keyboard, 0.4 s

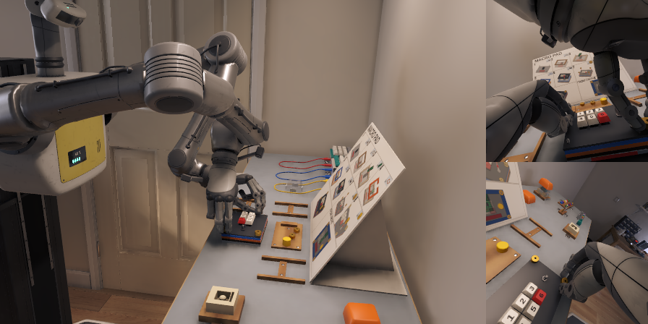R -31 437 872, 0 100 0, -13 0 -99, 9, tips 17 40 134, 25 66 135, 7 64 136, -11 43 71. L 39 445 972, 51 77 -39, -85 53 -6, 0, tips 19 -52 129, 25 -62 135, 7 -64 135, -11 -45 64. Base. Camera 481, 1 30 95, 100 -2 0

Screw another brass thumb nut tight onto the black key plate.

R> d1 f1 s1 e44 x9 thumb 1 9 -4 index 0 -4 -1 middle 0 -4 -2 ring 0 0 -4
